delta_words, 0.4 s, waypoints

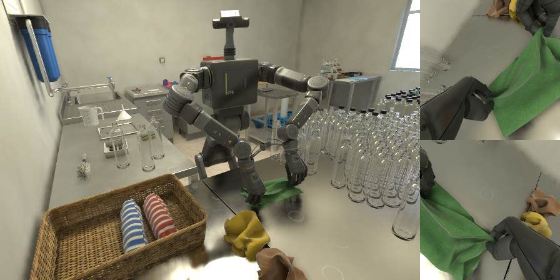R 153 570 760, -11 94 33, 53 34 -78, 0, tips 15 47 122, 19 57 126, 4 54 124, -13 50 122, -27 52 109. L 341 573 867, 0 98 19, -24 -19 95, 0, tips 16 -49 120, 22 -60 126, 4 -56 124, -13 -54 122, -28 -56 109. Base. Camera 604, -2 38 93, 100 4 0

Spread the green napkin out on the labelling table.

R right 0 tipaway 0t504521489i500482492m500493497r500501500l500500500 L near 6 open 19t500521504i499498499m500495501r500492500l501491500 B500500500
